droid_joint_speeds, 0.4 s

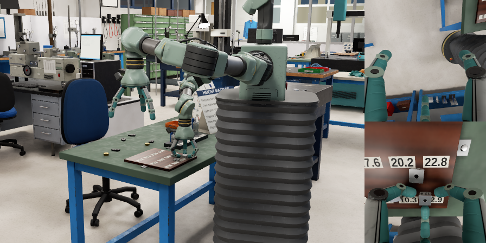R joints 75 24 -112 115 -140 84 34, 365 -78 3, 0 0 -100, -77 -64 0, 40, tips 0 -28 132, 24 14 132, -24 14 132. L joints 113 71 -101 106 -122 122 -97, 424 420 304, 0 0 -100, 0 -100 0, 142, tips 0 82 147, 71 -41 147, -71 -41 147. Torso joints 430. Base. Camera -39 1744 582, 22 -95 -22, -97 -22 1

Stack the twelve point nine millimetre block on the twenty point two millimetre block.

[0.00, 0.00, 0.00, 0.00, 0.00, 0.00, 0.00, 0.78, 0.000, 0.014, 0.000, -0.010, -0.005, 0.000, 0.009, -0.004, 0.000, 0.00, 0.00, 0.00, 0.00, 0.00, 0.00, 0.00, 0.00, 0.000, 0.000, 0.000, 0.000, 0.000, 0.000, 0.000, 0.000, 0.000, 0.000, 0.000, 0.000, 0.000]
